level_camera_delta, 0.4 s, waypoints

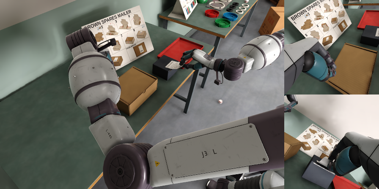R 226 641 816, -56 69 45, -55 -72 43, 0, tips 22 51 152, 30 67 154, 6 68 154. L -141 571 663, 29 95 -8, 17 -14 -98, 0, tips 21 -49 153, 30 -64 154, 6 -63 154. Base. Camera 1540, 0 74 68, 100 0 0

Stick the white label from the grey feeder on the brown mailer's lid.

R483441480501500502500t500507498i500494498m501496498 L500500500t500497499i500502499m500500499 B500500500
